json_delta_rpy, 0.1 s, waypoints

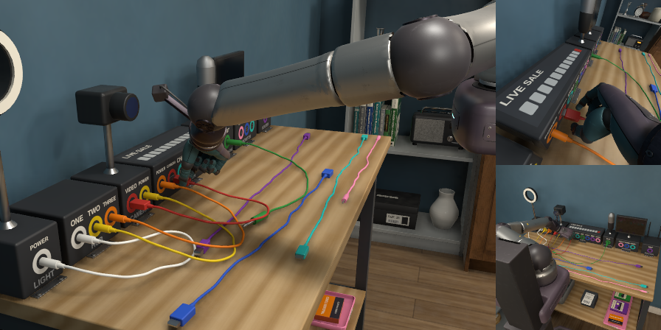R 641 134 843, 46 -1 -89, 2 -100 2, 14, tips 11 28 123, 15 70 126, 7 43 66, -10 41 59, -22 41 53. Base. Camera 184 998 1196, 33 -89 -32, -94 -35 0

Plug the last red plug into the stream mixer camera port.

{"arm": {"position": {"x": -13.9, "y": -4.6, "z": -3.4}, "rotation": {"roll": 1.1, "pitch": 0.2, "yaw": -1.0}, "grip": 0.15, "thumb": {"thumb_x": 3.5, "thumb_y": -1.8, "thumb_z": 1.1}, "index": {"index_x": -0.1, "index_y": -1.3, "index_z": -0.4}, "middle": {"middle_x": -1.0, "middle_y": 0.0, "middle_z": 6.7}, "ring": {"ring_x": -0.1, "ring_y": 0.0, "ring_z": 3.5}, "little": {"little_x": 0.5, "little_y": -1.0, "little_z": 3.7}}, "base": {"forward": -0.2, "left": 0.1, "turn_left": 0.0}}
